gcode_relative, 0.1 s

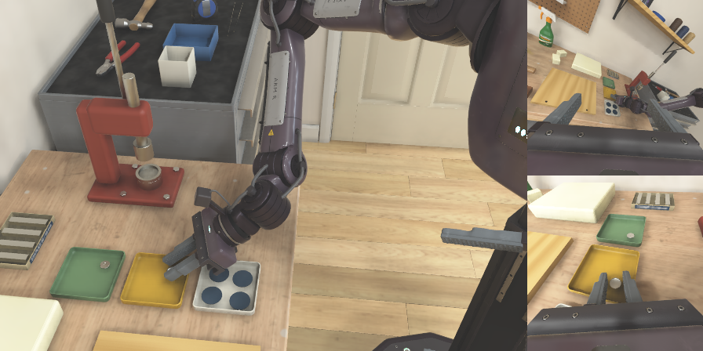R 484 -398 19, 73 -37 -57, -45 -89 0, 25. L 388 32 330, 43 -86 -27, -74 -51 44, 110. Camera 714 154 766, -46 -58 -68, -78 63 0

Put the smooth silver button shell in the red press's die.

T1 G91 G1 X0.0 Y0.0 Z0.0 A0.0 B0.0 C0.0 S20.6
